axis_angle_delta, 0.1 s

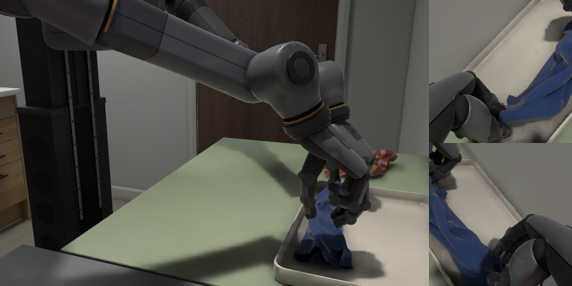R 590 -256 76, -16 -3 -99, 93 32 -16, 24, tips 17 27 123, 25 67 125, 6 67 125, -13 41 67. L 596 -44 32, -20 0 -98, -95 26 20, 0, tips 14 -36 125, 24 -49 125, 6 -48 124, -14 -43 56. Base. Camera 641 -837 333, -36 90 -26, 93 37 0

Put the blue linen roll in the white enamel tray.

right position: -0.2 1.2 0.2; rotation: 0.12 -0.14 0.98 8.6; gripper: 2.4; thumb: 0.0 -0.1 0.0; index: 0.0 0.1 0.0; middle: 0.0 0.0 0.0; ring: 0.0 0.0 0.0
left position: 0.0 0.0 0.0; thumb: 0.8 -4.4 -2.3; index: -0.2 2.1 -1.1; middle: 0.0 1.8 -1.2; ring: 0.0 0.0 0.0
base: 0.0 0.0 0.0
